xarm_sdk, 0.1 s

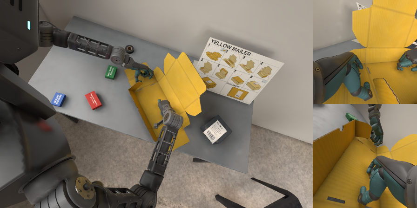R 516 -153 -1, 13 -7 -99, 40 92 -1, 29, tips 15 16 107, 16 76 106, 6 44 74, -10 40 66. L 547 50 24, -12 -64 -76, -98 18 0, 29, tips 17 -17 107, 16 -78 108, 6 -44 74, -10 -40 66. Base. Camera 209 -273 913, 31 18 -93, 77 -62 14
right.set_servo_cartesian([516.3, -152.8, -1.4, -179.3, 8.2, 156.4])
right.set_gripper_position(255)
right.move_thumb(15.5, 16.3, 106.7)
right.move_index(16.3, 76.3, 106.1)
right.move_middle(5.9, 43.8, 74.1)
right.move_ring(-10.1, 40.3, 66.5)
left.set_servo_cartesian([547.4, 50.5, 23.6, -180.0, -40.6, -100.4])
left.set_gripper_position(256)
left.move_thumb(16.7, -16.7, 106.7)
left.move_index(15.9, -77.6, 107.8)
left.move_middle(6.5, -43.7, 74.1)
left.move_ring(-10.0, -40.1, 65.5)
base.move(0.0, 0.0, 0.0)

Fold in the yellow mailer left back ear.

right.set_servo_cartesian([512.9, -154.3, -12.4, -178.4, 8.0, 156.7])
right.set_gripper_position(282)
right.move_thumb(14.7, 16.1, 106.8)
right.move_index(14.3, 82.1, 111.1)
right.move_middle(6.0, 43.8, 74.2)
right.move_ring(-10.1, 40.3, 66.6)
left.set_servo_cartesian([582.5, 91.1, 17.6, -179.9, -40.5, -100.4])
left.move_thumb(16.3, -15.7, 107.0)
left.move_index(15.7, -77.7, 108.2)
left.move_middle(6.5, -43.8, 74.2)
left.move_ring(-10.0, -40.1, 65.0)
base.move(0.0, 0.1, 0.0)
